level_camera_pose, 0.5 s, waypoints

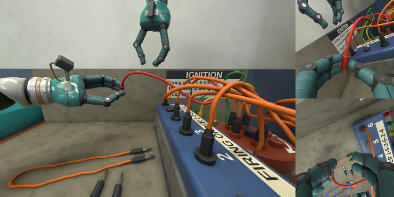R 7 -46 342, -12 99 8, 94 14 -30, 27, tips 0 -23 146, 12 21 147, -12 21 147. L -89 44 297, 85 6 52, 40 58 -71, 9, tips 0 14 146, 12 -11 146, -12 -13 146. Base. Head -4 13. Camera 1069, 0 23 97, 100 0 0
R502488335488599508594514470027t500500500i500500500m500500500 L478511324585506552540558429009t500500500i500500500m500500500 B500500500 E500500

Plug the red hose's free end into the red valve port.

R483493330473595516595523522027i500501500 L478511324585506552540558429000t500493498i500508496m500504499
